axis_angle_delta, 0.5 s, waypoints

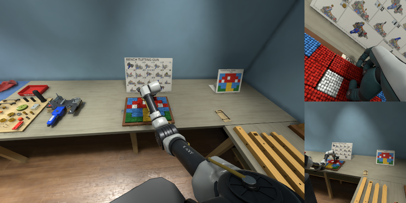R 691 -320 26, 0 0 -100, 94 -34 0, 21, tips 16 22 106, 17 71 108, 6 45 63, -10 43 56, -22 42 51. Base. Head -26 38. Camera 125 -41 600, 64 -34 -69, -43 -90 5

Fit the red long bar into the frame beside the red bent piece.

position: 0.0 0.0 -0.1; gripper: 3.2; thumb: -0.2 -0.9 0.1; index: -0.1 0.7 -0.1; middle: 0.0 -0.1 0.6; ring: 0.0 -0.2 0.6; little: 0.0 -0.1 0.3
base: 0.0 0.0 0.0
